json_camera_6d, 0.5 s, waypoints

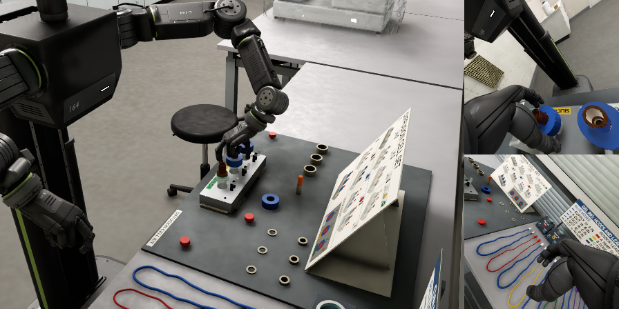R -288 157 810, -2 84 54, 99 10 -12, 42, tips 13 12 105, 20 66 105, 5 67 105, -8 33 55, -18 33 50. L 6 7 1302, -2 84 55, 98 -10 19, 66, tips 12 0 105, 20 -78 106, 5 -79 105, -8 -34 55, -18 -32 50. Base. Camera 1602, 3 -84 -54
{"right": {"position": [-0.288, 0.157, 0.810], "rotation": [0.160, -0.531, 0.832, 0.987, 0.105, -0.123], "gripper": 0.042, "thumb": [0.013, 0.012, 0.105], "index": [0.020, 0.066, 0.105], "middle": [0.005, 0.067, 0.105], "ring": [-0.008, 0.033, 0.055], "little": [-0.018, 0.033, 0.050]}, "left": {"position": [0.006, 0.007, 1.302], "rotation": [-0.212, -0.539, 0.815, 0.977, -0.096, 0.190], "gripper": 0.066, "thumb": [0.012, 0.000, 0.105], "index": [0.020, -0.078, 0.106], "middle": [0.005, -0.079, 0.105], "ring": [-0.008, -0.034, 0.055], "little": [-0.018, -0.032, 0.050]}, "base": [0.000, 0.000, 0.000]}

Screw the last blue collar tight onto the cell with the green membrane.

{"right": {"position": [-0.288, 0.156, 0.811], "rotation": [0.158, -0.530, 0.833, 0.987, 0.103, -0.121], "gripper": 0.042, "thumb": [0.013, 0.013, 0.105], "index": [0.020, 0.066, 0.105], "middle": [0.005, 0.067, 0.105], "ring": [-0.008, 0.033, 0.054], "little": [-0.017, 0.033, 0.050]}, "left": {"position": [0.007, 0.001, 1.300], "rotation": [-0.992, -0.093, 0.091, 0.127, -0.536, 0.834], "gripper": 0.066, "thumb": [0.013, 0.000, 0.105], "index": [0.020, -0.078, 0.106], "middle": [0.005, -0.079, 0.105], "ring": [-0.008, -0.034, 0.055], "little": [-0.018, -0.032, 0.050]}, "base": [0.000, 0.000, 0.000]}
